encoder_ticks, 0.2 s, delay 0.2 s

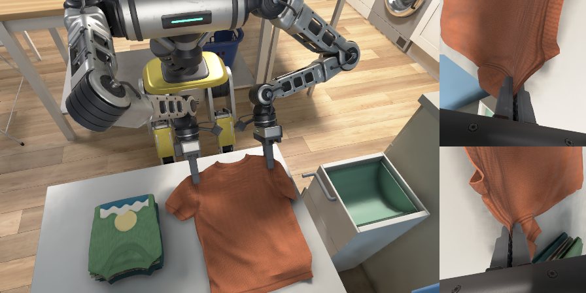R joints 91 -2 -139 126 -148 84 59, 325 -41 755, 64 0 -77, 77 0 64, 2. L joints 21 57 -74 138 -5 -79 172, 326 185 755, 64 0 -77, -77 0 -64, 3. Torso joints 360. Base. Camera 748 -79 1439, -60 15 -79, 24 97 1
3088,2020,466,3478,369,2999,2723,2,2289,2700,1203,3619,1990,1151,4009,3,360,0,0,2048

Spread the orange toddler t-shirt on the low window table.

3033,1983,440,3470,344,3055,2763,0,2164,2689,1246,3609,1877,1174,4008,4,359,0,0,2048
